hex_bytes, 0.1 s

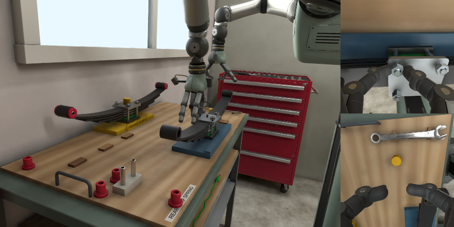R 240 155 1281, 1 100 0, 91 0 -41, 23, tips 0 -21 128, 23 98 133, 0 20 131, -23 102 129. L 108 228 867, 8 100 4, 47 -7 88, 13, tips 0 17 145, 23 -87 141, 0 -14 146, -23 -87 140. Base. Camera 343, 1 26 97, 100 -5 0

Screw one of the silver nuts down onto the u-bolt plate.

800800800800800800D068008008008008008008008008008008008008008008008007F8A86FFF800800800800800800800800800800800800800800800
